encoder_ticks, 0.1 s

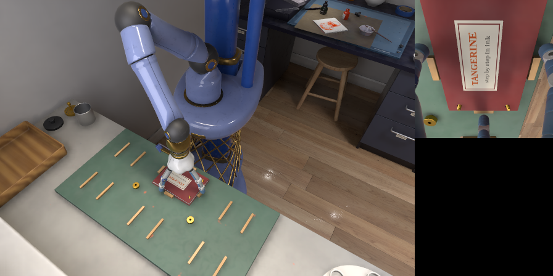R joints 37 43 52 128 121 -38 104, 414 50 42, 1 2 -100, -71 70 1, 142, tips 0 -82 146, 71 41 147, -71 41 146. Torso joints 524. Base. Camera 965 325 949, -63 -21 -75, -33 95 0
2471,2543,2642,3503,3420,1620,3228,142,0,-82,146,71,41,147,-71,41,146,524,0,0,2048

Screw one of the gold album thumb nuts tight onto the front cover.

2497,2536,2670,3506,3429,1607,3166,129,0,-71,146,61,35,147,-61,35,146,524,0,0,2048
